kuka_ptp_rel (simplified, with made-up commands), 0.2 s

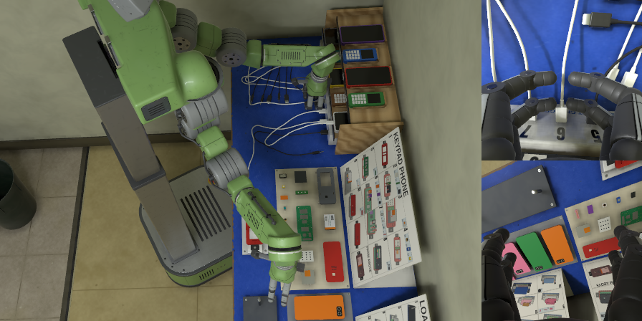R joints 88 -20 82 52 61 -149 -72, 98 -601 1007, 0 0 -100, 70 71 0, 126, tips 18 -74 147, 18 74 147, -18 74 147, -18 -74 147. L joints -28 35 12 37 145 113 56, 525 -48 834, -15 4 -99, 42 91 -3, 12, tips 18 14 130, 18 -14 131, -18 -14 130, -18 14 130. Torso joints 790. Base. Camera -124 -968 2527, 17 44 -88, 88 -47 -6

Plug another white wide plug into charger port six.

L: PTP_REL {A1 0.02, A2 -0.10, A3 0.06, A4 0.08, A5 -0.03, A6 0.06, A7 -0.05}
L: GRIP(16.1)
